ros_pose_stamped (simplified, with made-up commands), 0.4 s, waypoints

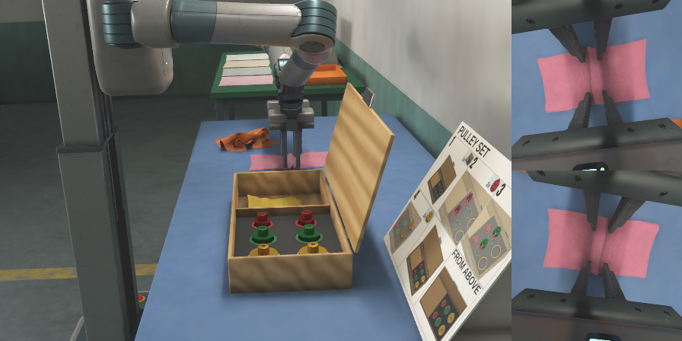R 467 26 816, 0 14 -99, 100 0 0, 27. L 467 122 815, 0 -14 -99, -100 0 0, 28. Base. Camera 350 -1628 1379, 0 94 -33, 100 -2 -4
right_pose: {position: {x: 0.4666, y: 0.0259, z: 0.8159}, orientation: {x: -0.706, y: -0.704, z: -0.051, w: 0.050}}
right_gripper: {position: 0.0267}
left_pose: {position: {x: 0.4669, y: 0.1219, z: 0.8153}, orientation: {x: 0.705, y: -0.705, z: 0.048, w: 0.051}}
left_gripper: {position: 0.0276}
base: {forward: 0.0000, left: 0.0000, turn_left: 0.000}

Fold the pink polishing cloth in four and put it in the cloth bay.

right_pose: {position: {x: 0.4667, y: 0.0258, z: 0.8124}, orientation: {x: -0.705, y: -0.706, z: -0.048, w: 0.048}}
right_gripper: {position: 0.0217}
left_pose: {position: {x: 0.4661, y: 0.1220, z: 0.8128}, orientation: {x: 0.706, y: -0.705, z: 0.047, w: 0.049}}
left_gripper: {position: 0.0215}
base: {forward: 0.0000, left: -0.0007, turn_left: 0.000}
